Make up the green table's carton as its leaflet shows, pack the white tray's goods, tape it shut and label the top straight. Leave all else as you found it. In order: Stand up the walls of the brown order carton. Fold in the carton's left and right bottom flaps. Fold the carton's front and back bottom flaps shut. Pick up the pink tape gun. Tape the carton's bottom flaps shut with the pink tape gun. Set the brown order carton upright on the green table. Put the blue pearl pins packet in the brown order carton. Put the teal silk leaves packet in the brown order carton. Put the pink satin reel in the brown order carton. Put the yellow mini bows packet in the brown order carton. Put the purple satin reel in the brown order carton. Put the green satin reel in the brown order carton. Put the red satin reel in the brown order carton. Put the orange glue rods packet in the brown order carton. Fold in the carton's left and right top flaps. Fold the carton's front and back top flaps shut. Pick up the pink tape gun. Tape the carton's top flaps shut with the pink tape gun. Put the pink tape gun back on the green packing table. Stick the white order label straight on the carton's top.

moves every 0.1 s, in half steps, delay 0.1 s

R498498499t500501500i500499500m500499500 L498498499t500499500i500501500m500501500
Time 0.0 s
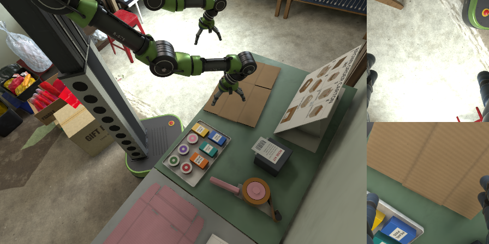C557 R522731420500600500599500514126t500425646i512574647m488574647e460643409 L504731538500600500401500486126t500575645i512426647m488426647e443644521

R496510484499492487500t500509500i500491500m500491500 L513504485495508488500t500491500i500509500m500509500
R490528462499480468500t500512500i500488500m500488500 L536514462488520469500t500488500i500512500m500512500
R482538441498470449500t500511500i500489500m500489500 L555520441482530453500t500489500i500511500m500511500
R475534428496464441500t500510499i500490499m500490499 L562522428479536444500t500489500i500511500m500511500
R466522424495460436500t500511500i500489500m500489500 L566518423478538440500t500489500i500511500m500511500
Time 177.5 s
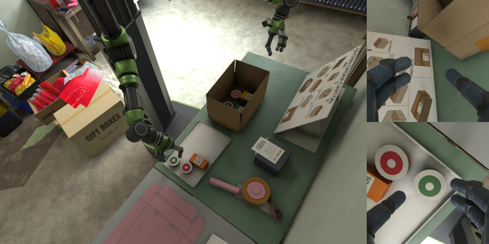C557 R451740354507599491400507495058t500462645i512537647m488537646e415649433 L582704469483543411454576546044t500531645i512471646m488470646e521632517

R500560500t500504500i500496500m500496500
R498542501t500505500i500495500m500495500
Rm500495500
Rt500504500i500497500
Rt500514497i500490498m500490498
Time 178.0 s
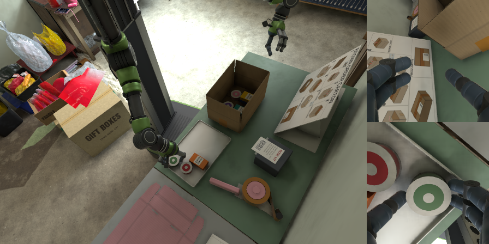C557 R451749354500600497400500496051t500465645i512533647m488534646e416649427 L582704469483543411454576546044t500531645i512471646m488470646e521632517

Rt500523493i500483496m500483496
Ri500483496m500483496
Rt500520495
R498496499t500517496i500485497m500485497
R498470499t500515497i500487498m500487498
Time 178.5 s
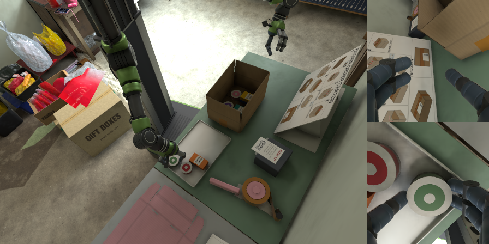C557 R451749354500600497400500496048t500468644i512532646m488533646e416649427 L582704469483543411454576546044t500531645i512471646m488470646e521632517

R503438503500498500500t500513497i500488498
R527410522502490499500t500513498m500488498
R553398547507482498500t500512498i500489498m500489498
R576396568509474496500
R587400579511468497500t500512498i500490498m500490498
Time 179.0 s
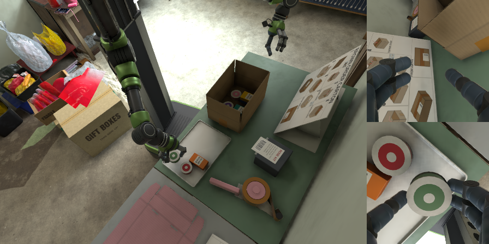C557 R456735358501600498401501490048t500467645i512532647m488533646e413648435 L582704469483543411454576546044t500531645i512471646m488470646e521632517

R594406587511466497500t500511498
R595408590511464499500
R596410594509464498500
R597412597507464498500
R598416599505464497500
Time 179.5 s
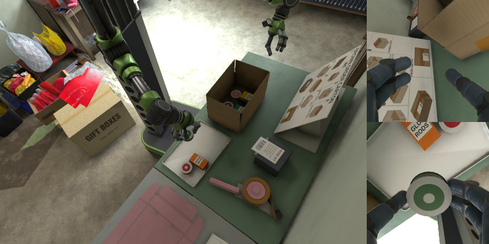C557 R476716375501600505406502466048t500467645i512532646m488533646e407648435 L582704469483543411454576546044t500531645i512471646m488470646e521632517

R600422602503464497500
R601430604501464496500
R604438609499464496500
R607448612497466495500
R609458615495468494500
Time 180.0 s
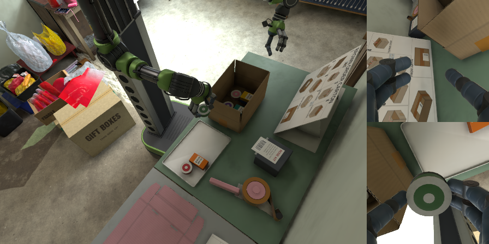C557 R497701396501600505417503444048t500467645i512532646m488533646e409649428 L582704469483543411454576546044t500531645i512471646m488470646e521632517

R608470616493470494500
R607480620491470493500
R605488626490472491500
R603494627488474490500
R600496629487476488500
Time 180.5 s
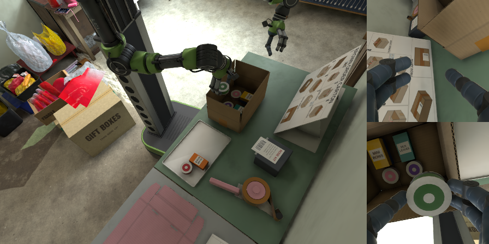C557 R520696419504600498431501428048t500467645i512532646m488533646e422649422 L582704469483543411454576546044t500531645i512471646m488470646e521632517

R596496623487478486500
R568496590491484489500
R537498552
hold
hold
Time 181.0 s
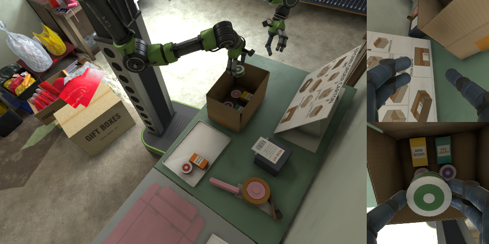C557 R535696438510599491440499420048t500467645i512532646m488533646e433648424 L583705469483543411454576546044t500531645i512471646m488470646e521632517

R498498499
hold
R498522501502500501500
R498564508503500503500
R497602512505500506500
